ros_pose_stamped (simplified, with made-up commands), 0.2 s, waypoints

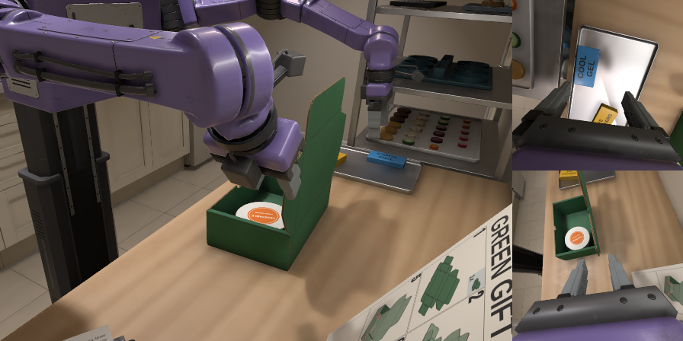R 664 -213 212, -4 64 -76, 100 5 -1, 40. L 650 407 112, 13 5 -99, 6 -100 -4, 93. Base. Camera 868 -621 443, -45 79 -43, 86 51 4
right_pose: {position: {x: 0.6638, y: -0.2127, z: 0.2123}, orientation: {x: -0.647, y: -0.681, z: -0.234, w: 0.251}}
right_gripper: {position: 0.0400}
left_pose: {position: {x: 0.6504, y: 0.4074, z: 0.1121}, orientation: {x: -0.997, y: -0.030, z: -0.067, w: 0.023}}
left_gripper: {position: 0.0935}
base: {forward: 0.0000, left: 0.0000, turn_left: 0.000}

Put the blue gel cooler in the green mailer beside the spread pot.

right_pose: {position: {x: 0.6633, y: -0.2129, z: 0.2124}, orientation: {x: -0.647, y: -0.681, z: -0.234, w: 0.252}}
left_pose: {position: {x: 0.6660, y: 0.4255, z: 0.1114}, orientation: {x: -0.997, y: -0.030, z: -0.070, w: 0.027}}
